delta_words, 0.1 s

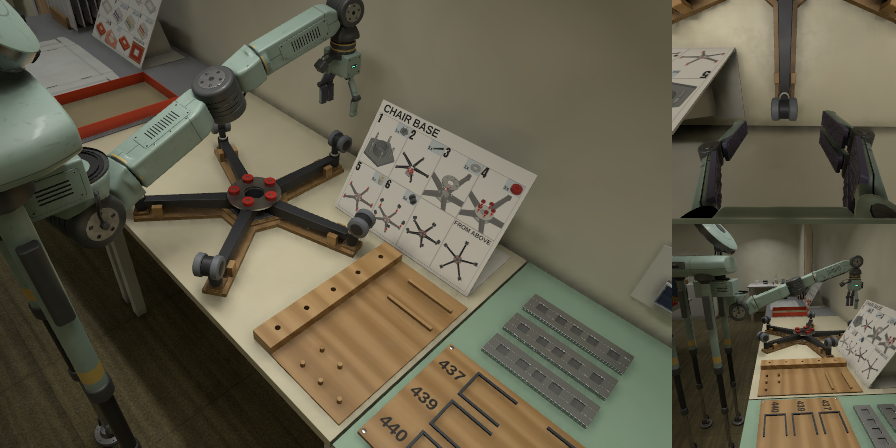R 44 619 1191, 1 100 0, -69 1 72, 90. Base. Camera 828, 4 66 75, 100 -6 0

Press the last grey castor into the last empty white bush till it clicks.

done
